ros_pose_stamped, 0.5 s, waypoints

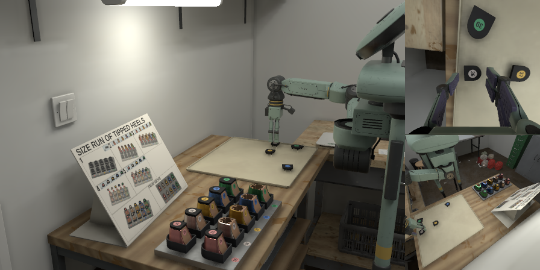R 615 -411 899, 0 0 -100, -12 99 0, 57. Base. Camera 82 1337 1451, 44 -85 -29, -89 -46 -2
pose: {position: {x: 0.6151, y: -0.4113, z: 0.8994}, orientation: {x: 0.059, y: -0.998, z: 0.000, w: 0.001}}
gripper: {position: 0.0568}
base: {forward: 0.0000, left: 0.0000, turn_left: 0.000}

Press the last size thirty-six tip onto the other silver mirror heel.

pose: {position: {x: 0.6152, y: -0.4107, z: 0.8814}, orientation: {x: 0.063, y: -0.998, z: 0.000, w: 0.001}}
gripper: {position: 0.0458}
